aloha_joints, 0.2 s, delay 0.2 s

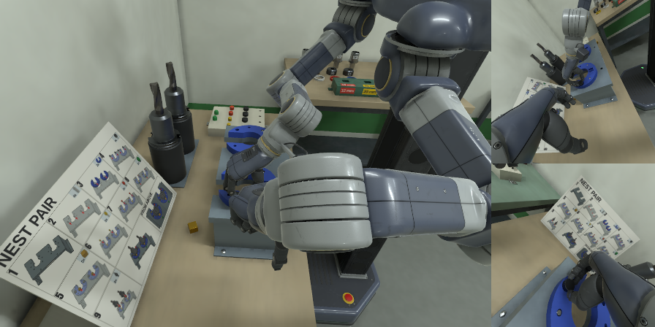R joints -42 60 -53 61 9 -91 70, 390 276 169, 0 -1 -100, 98 22 0, 15, tips 8 29 123, 19 61 125, 4 58 125, -10 43 56, -22 42 51. L joints 91 77 -64 76 109 -108 -79, 346 478 291, 0 0 -100, -34 94 0, 73, tips 14 -3 124, 24 -90 125, 6 -91 125, -10 -40 66, -21 -39 60. Torso joints 623. Base. Camera 379 737 656, 1 -77 -64, -100 -4 3
[1.597, 1.341, -1.120, 1.323, 1.901, -1.885, -1.379, 0.76, 0.014, -0.003, 0.124, 0.024, -0.090, 0.125, 0.006, -0.091, 0.125, -0.010, -0.040, 0.066, -0.021, -0.039, 0.060, -0.727, 1.040, -0.925, 1.064, 0.156, -1.585, 1.230, 0.16, 0.008, 0.029, 0.123, 0.019, 0.061, 0.125, 0.004, 0.058, 0.125, -0.010, 0.043, 0.056, -0.022, 0.042, 0.051, 0.623, 0.000, 0.000, 0.000]

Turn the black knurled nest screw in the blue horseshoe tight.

[1.597, 1.341, -1.119, 1.322, 1.901, -1.885, -1.381, 0.76, 0.014, -0.003, 0.124, 0.024, -0.091, 0.126, 0.006, -0.091, 0.125, -0.010, -0.041, 0.066, -0.021, -0.039, 0.060, -0.770, 1.071, -0.930, 1.002, 0.156, -1.629, 1.334, 0.01, 0.023, 0.066, 0.107, 0.020, 0.039, 0.116, 0.005, 0.042, 0.117, -0.010, 0.043, 0.055, -0.021, 0.041, 0.051, 0.623, 0.000, 0.000, 0.000]
